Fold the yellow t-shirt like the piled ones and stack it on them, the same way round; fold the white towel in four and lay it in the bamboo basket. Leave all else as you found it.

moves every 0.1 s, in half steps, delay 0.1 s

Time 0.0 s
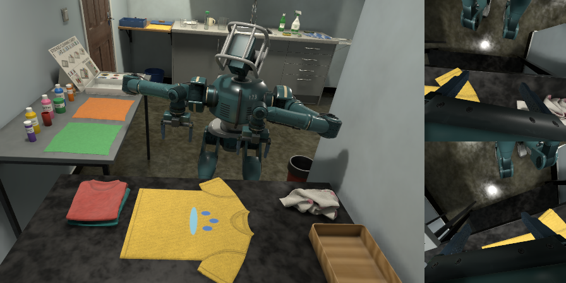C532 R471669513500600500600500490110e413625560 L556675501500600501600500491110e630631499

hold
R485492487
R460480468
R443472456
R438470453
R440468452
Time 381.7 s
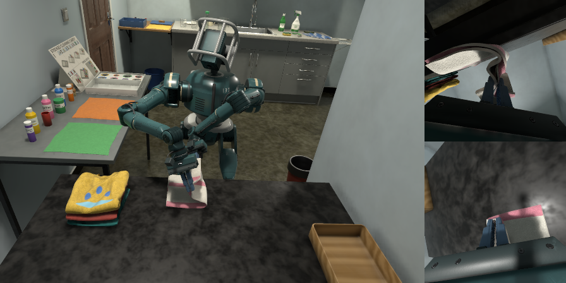C532 R491684446537585463408539498006e418644519 L492689491503521402580441490008e536621522

R484512500500500490500 L488508501505508470500e500508498
R485514499502500489500 L488506501505508470500e496506501
R485510497500500492500 L489506498504506472500e500508498
R491506498501500494500 L494504499502504481500e505510495
R496502501
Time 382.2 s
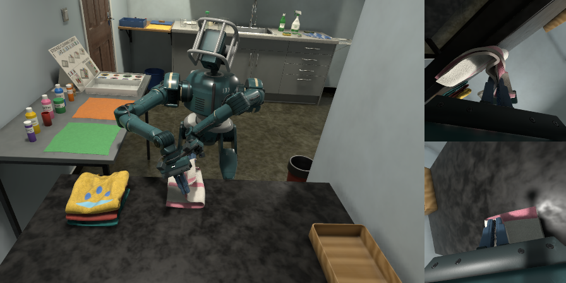C532 R487687445544582464411546498006e414648522 L490690491502524403563424483008e537623521

L500500500
hold
hold
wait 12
R494506499499500496500 L494502501503504487500
R487510497499500494500 L490504500504506474500e493500504
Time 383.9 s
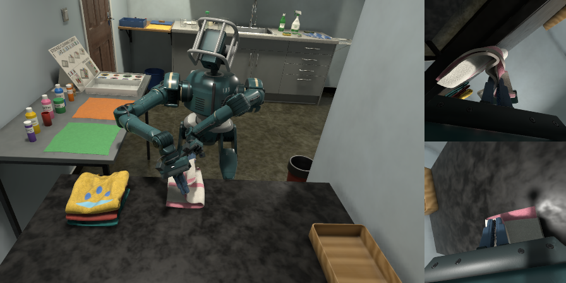C532 R487687446544582463412547498006e413648522 L489691491502524403560422482008e536623521

R483512496500500492500 L487506499505508468500e496506501
R485512497500500492500 L487506499505508468500e496504501
R483514498500500492500 L488506501507508468500e500510498
R483514498500500492500 L486506503507510468500e505514495
R485514495502500489500 L490508500507510468500e505516495
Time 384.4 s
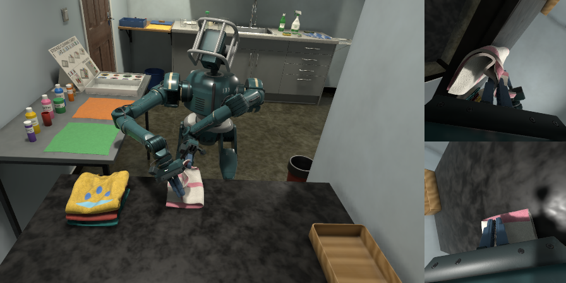C532 R483691445550579463415553498006e410651524 L486692491503528404537411475008e536625521

R485514495500500490500 L490510500505510468500e500512498
R485514497500500490500 L490510500505510468500e494508501
R487512497500500492500 L490510500505510466500e500512498
R487512499501500494495 L494508499505510466500e502510498
R489512498501500494500 L496510499505512468500e498504500
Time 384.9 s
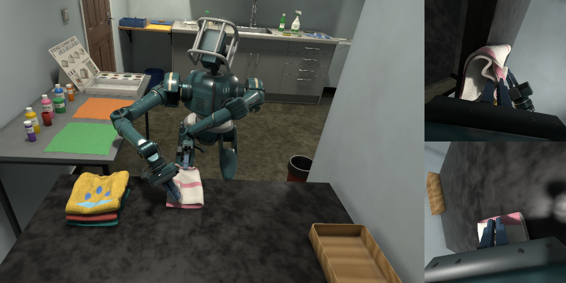C532 R479694444556574464420560498005e407655527 L484695491503532405504405468008e536629521

R491512498501500494500 L494508501505512468500e495494503
R493510497 L494508501505512468500
R494508499499500496500 L498506500505510468500e495494503
R496506499499500496500 L500504500503510469500e500500500
R496506499 L500502500501512469500e500502500
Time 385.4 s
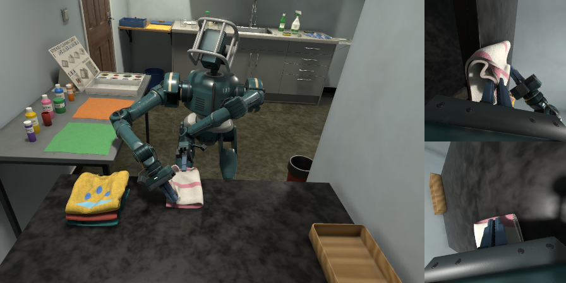C532 R477697444560572464423563498004e406658529 L483696491503535406474410466008e535628521

R498504498500500498500 L500502500501512469500e500500500
L498500502501508479500
R500502500
hold
L500500500
hold
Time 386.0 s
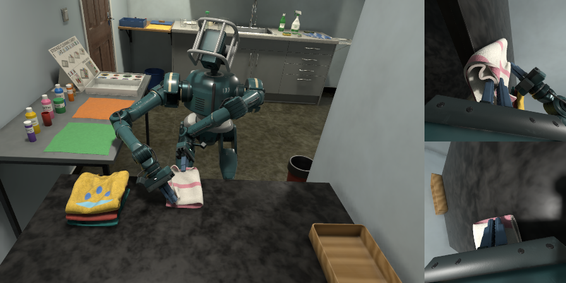C532 R476698444560571464423564498004e406658529 L483697491502535406460414467008e535628521

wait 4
L500500500500500500500
R496500499 L500500500500498508500
R491500498 L500502500499494515500
R489500498 L498502502498494519500
R491500498 L498502502498494519500
R491500498 L500500500501492520500
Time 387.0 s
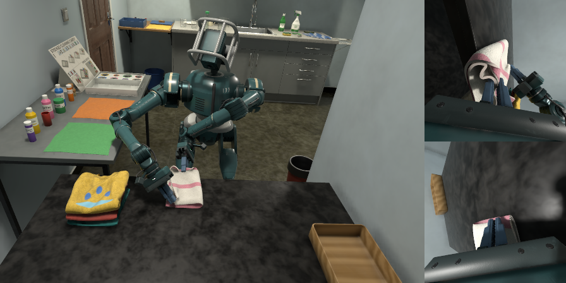C532 R475698444560571464423564498004e406658529 L482697491502534406471410467008e535630521

R489502498 L500500500501492520500
R489502498 L498500500501492520500
R489500498 L498502500499494521500e511518493
R491500498 L500502500499494521500
R491500498 L500502500500494518500
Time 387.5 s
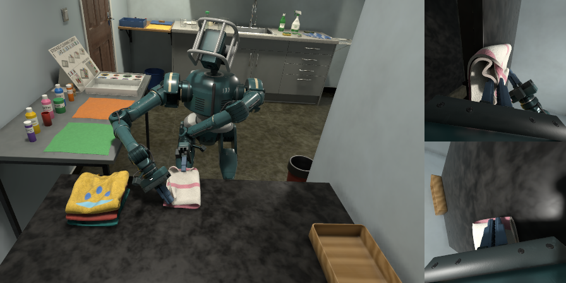C532 R473698443560571464423564498004e405658530 L482697491502534406488407466008e537632520

L498500502501496512500
hold
hold
L500500500
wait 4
R500498500500500500510
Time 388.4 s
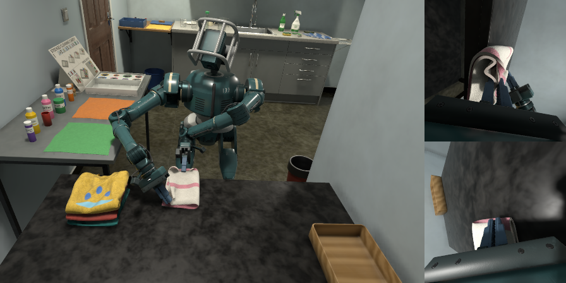C532 R472698443560571464423564498004e405658530 L482697491502534406497406465008e538634519

R502494500500500500518
R502492500
R502494500500500500508
R500494500
R498492500
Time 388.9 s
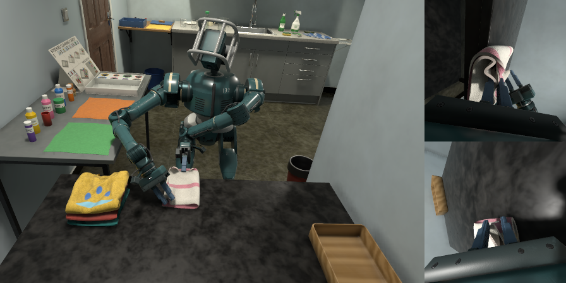C532 R472697443560571464423564498026e405658530 L482697491502535406497406465008e538634519

R492488502499500506500 L500500500500498502500
R484486504501500512504
R481484504501500514500
R481484504499500515500
R485484507500500516500
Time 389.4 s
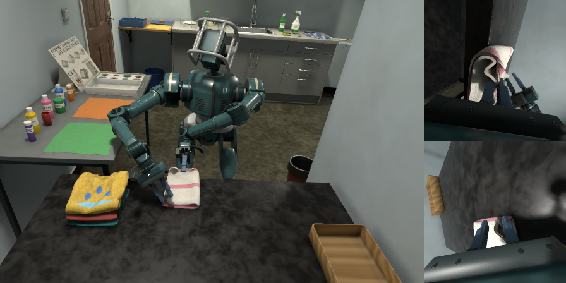C532 R469693444554576464418558498030e404654530 L482697491502535406497406465008e538634519

R490486510500500518500
R492484510500500518500
R492486508498500519500
R492486508498500519500
R492484508500500518500
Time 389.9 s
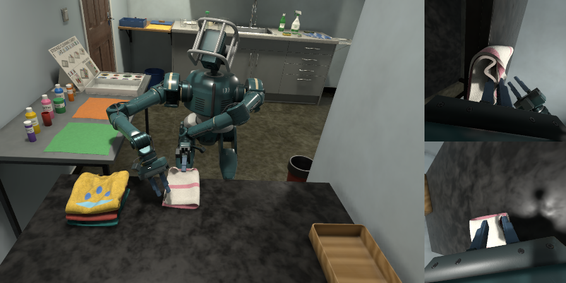C532 R466689446543583463411545498030e403649529 L482697491502535406497406465008e538634519

R495490507501500512500
R498496502
hold
hold
hold
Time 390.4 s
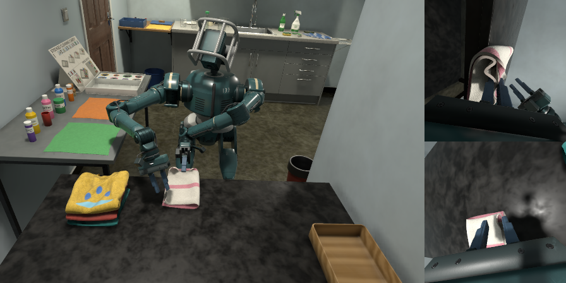C532 R465687447535586463407537498030e403647529 L482697491502535406497406465008e538634519

hold
R499494504500500502500 L500496500499498504510
R496486509499500504500 L500494500499498506516
R496482509499500504500 L500492500
R494484510501500506500 L500492500500500502503
R496484509501500506500 L500494502
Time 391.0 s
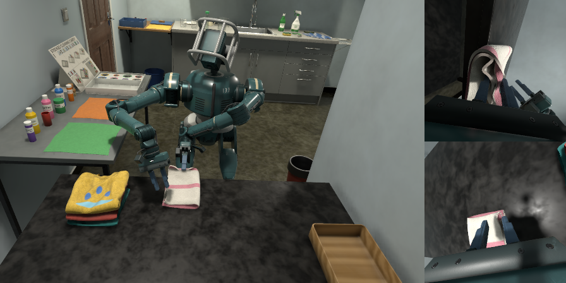C532 R464684449533587463406535498030e403645529 L482696491502535406500406465026e538633519

R496484509499500506500 L499496504
R494482510499500504500 L500498510
R494484512499500504500 L499498515
R496484511501500506500 L500498516
R496484509501500506500e498480500 L500498516
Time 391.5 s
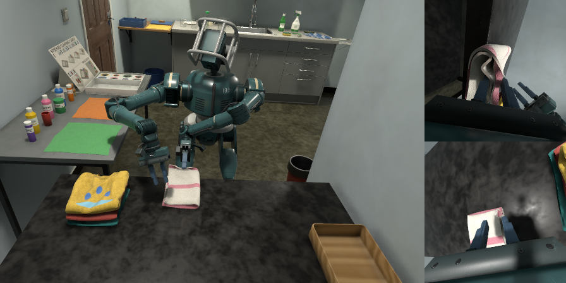C532 R463680451529588463405530498030e402642530 L482695493502535406500406465026e538633519

R496482509499500504500e497484503 L500498516
R494482510499500504500e495488503 L500498516500500500503
R496484509501500506500 L500498516
R496484509501500506500 L500498516
R496482511499500506500 L498498517
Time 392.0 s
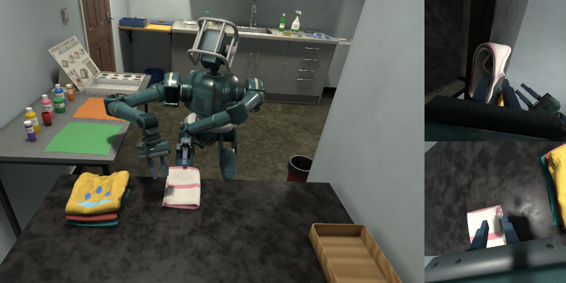C532 R462676453525590463403526498030e401639530 L482694497502535406501406465029e537633520

R494482510499500504500 L498498517
R496484509499500504500 L500498516
R496484509501500504500 L500498516500500500511
R496482509501500506500 L500498518
R494482510499500506500 L500500518500500500517e496512501
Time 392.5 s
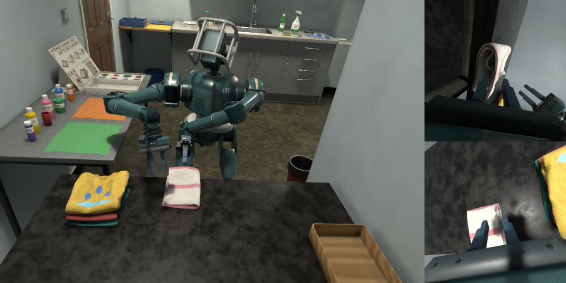C532 R461671456520591463402521498030e400636531 L482694502502535406501406465037e535633521

R496484509499500506500 L500502518e496518501
R494486510 L500502516e496516501
R497490507500500502500 L498500511e498510500
Le500504500
hold
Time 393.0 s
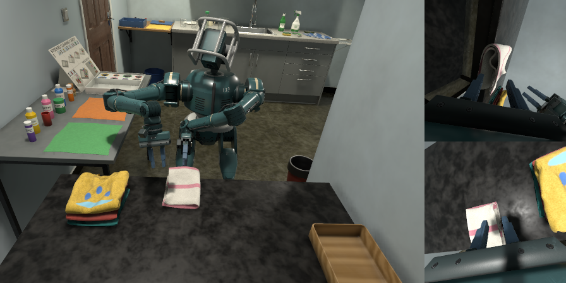C532 R460667458517591463402517498030e400634532 L482694506502535406501406465050e534636521

hold
L500500500497484542507
L500502500496470583515e511532495
L500502500496464601500e509522496
L500500500496464601510e500504500
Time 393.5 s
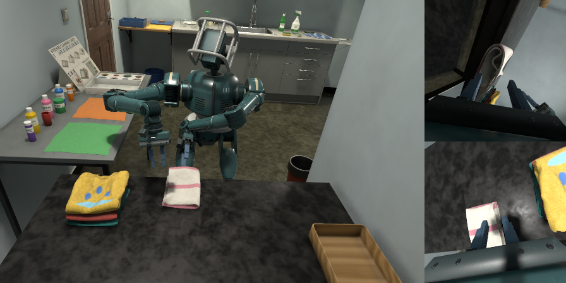C532 R460667458517591463402517498030e400634532 L482694506502534406531410468061e536639520

L500500500496464601500e498494500
L500500500496464601507e498496500
L500500500496464601500e505502497
L500500500496464601508e503500497
L500500500497464603500e500496500
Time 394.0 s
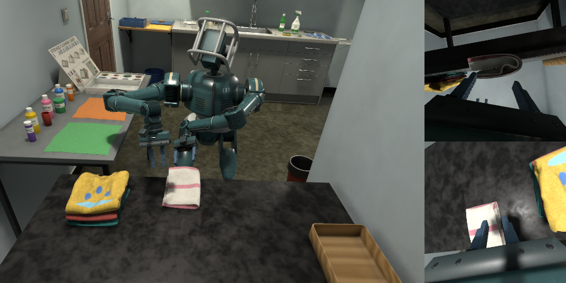C532 R460667458517591463402517498030e400635531 L482694506502534406598482496082e536640520

L500498500497464603507e500498500
L500500500496464601500e502508500
L500502500496464601507e500504500
L500500500496464601500e498496500
L500500500497466595500e498494500
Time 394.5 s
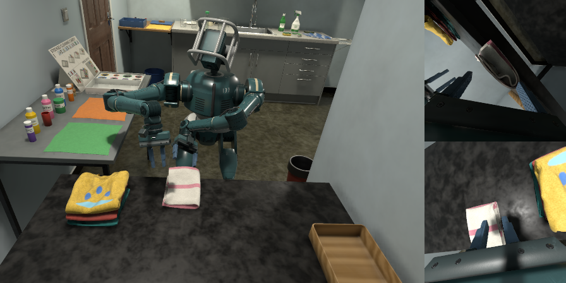C532 R460667458517591463402517498030e400634531 L482694506502534406576560524100e536640520

L500500500498478562500
Le498496498
hold
hold
L500508498498498511500
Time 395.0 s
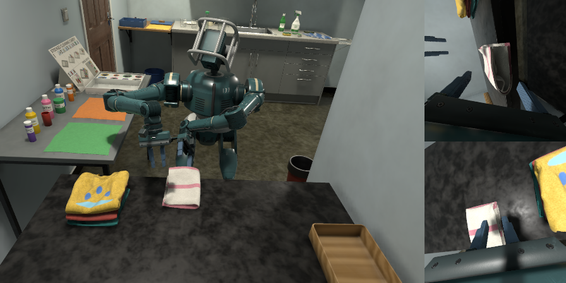C532 R460667458517591463402517498030e400634531 L482694506502534406537587532100e536639520

L501514494497494521500
L500516492498492525500
L501516494496492526500
L501518494495492524500
L501518494495492524500
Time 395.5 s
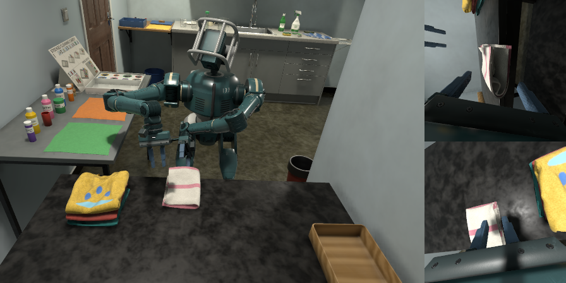C532 R460667458517591463402517498030e400634531 L482697504502532405518593531100e537645520

L500516492496492526500
L500516492495492524500
L500510482495494515500
L500502473493498506500
L503500469492500500500
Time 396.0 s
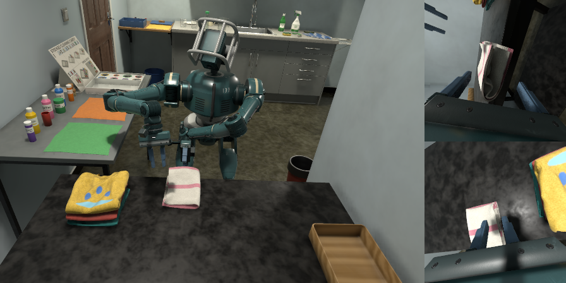C532 R460667458517591463402517498030e400634531 L482701502503528404500596528100e537649520

L503500467492500500500
L501500467492500500500
L501500467492500500500
L501500469492502500500
L502500471494500499500
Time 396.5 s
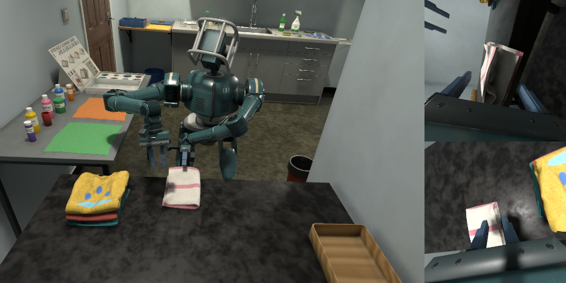C532 R460667458517591463402517498030e400634531 L482701492503520402499598520100e538648519

L500500482496500499500
hold
L500500500
hold
L500500500500500500492
L500498500
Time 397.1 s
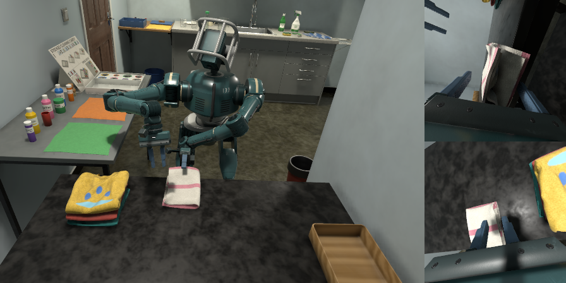C532 R460667458517591463402517498030e400634531 L482701489502518402500598518100e538648519

L500496502500500500487
L501494504
L499496504500500500492
L499496506
L500494508500500500490
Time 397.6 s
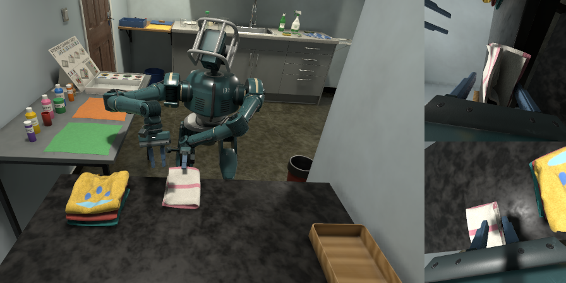C532 R460667458517591463402517498030e400634531 L482700490502518402500598518076e539648519

L500494508
L499494506500500500489
L499496504
L499496504500500500489
L499496504
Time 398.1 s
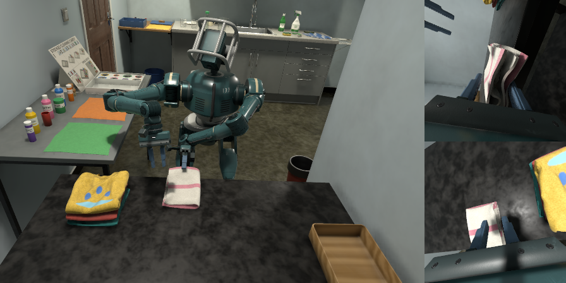C532 R460667458517591463402517498030e400634531 L482699491502518402500598518056e538647519

L500498502500500500486
L500502502
L500508502500500500484
L500512502
L500514500500500500490
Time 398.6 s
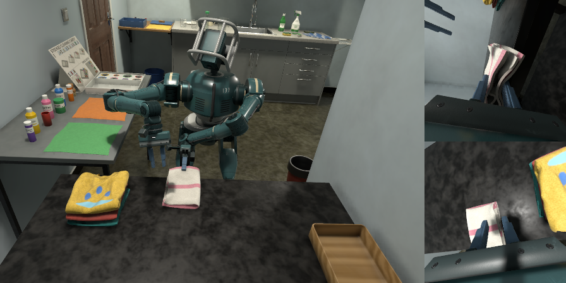C532 R460667458517591463402517498030e400634531 L482699492502518402500598518022e538648519

L500514500500500500490
L500512500500500500491
L500508500500500500492
L500504500500500500493
L500502500500500500493
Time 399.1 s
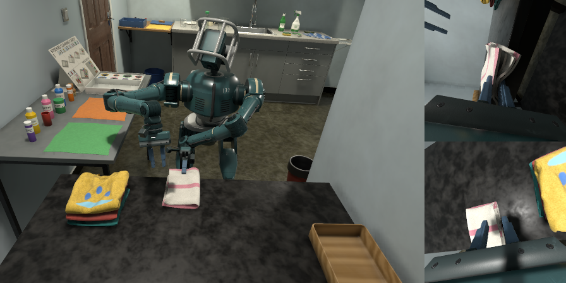C532 R460667458517591463402517498030e400634531 L482702492502517401500599517013e537649520

L500502500502500500494
hold
R498500500 L500502498502500502500
R489494507501500504500 L500496498504500501500
R479486515503498505500 L499488496506500501500
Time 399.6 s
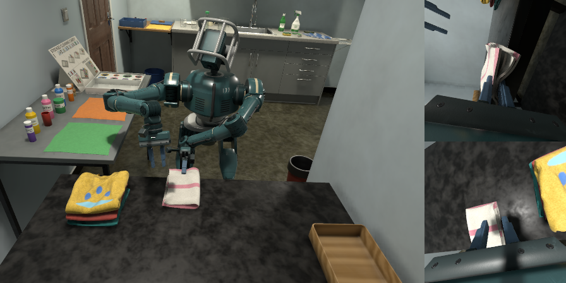C532 R459667459516592463401516498030e400634532 L482701492502518402500598518013e537649520

R474482520505498505500 L501482496508500500500
R472482521506500507500 L501482494508500500500
R471482519504500507500 L501482494506500501500
R473482518504500507500 L499482496506500501494
R474482520505500505500 L499482496508500500494
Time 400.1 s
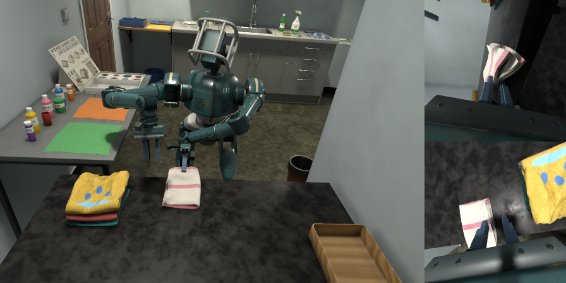C532 R452662463512594467401511498030e397632534 L482697491502524403500597524011e540645518

R472482521506500507500 L501480494508500500495e507474496
R472482521506500507500e494492508 L502474489511500502500e507458496
R473484525503498505500e491492512 L501468487513500501500
R473486527505500505500e488492517 L501466485515500501500
R471482527506500507500 L500464484515500501500
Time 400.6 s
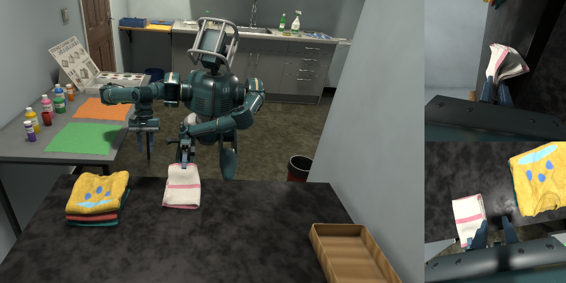C532 R445658469507595471400506497030e395630538 L482691488502533405499595533011e543638517

R473480525504500507500 L500464484515500501500
R473482525504500507500 L500464484516500500500
R473482525505500505500 L498464484516500500500
R475484524505500505500 L500464484515500501500
R483490516 L502464481513500501500
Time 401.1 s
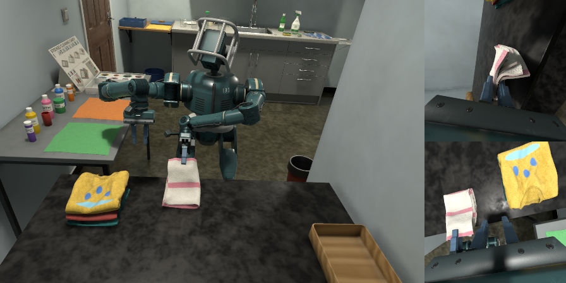C532 R438653476502597475400501498030e392628542 L482681484502545411499589545011e549631516

L501462477512500499500
L502462475512500499500
L501462475510500500500
L502460475511500502500
L503460477513500501500
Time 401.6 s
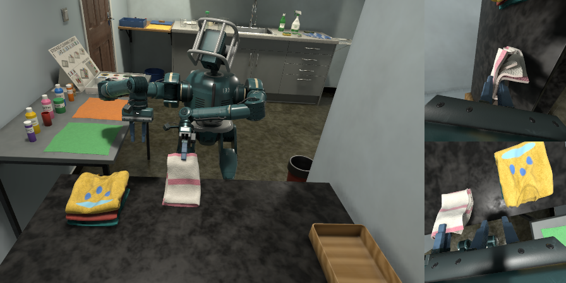C532 R437652478501597476400500498030e391628543 L483670477502555416499584555011e555624516

L503460477512500499500
L501462477510500500500
L503464477508500500500
L505464478506500501500
L506464480506500501500
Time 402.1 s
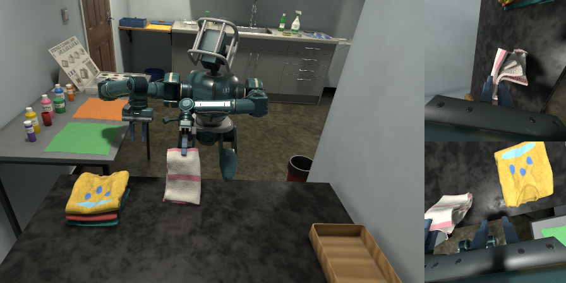C532 R437652478501597476400500498030e391628543 L484660471502561421499579561011e557620516

L506464480506500501500
L508464480506500501500
L508464480506500501500
L506464480506500501500
L506464480506500501500
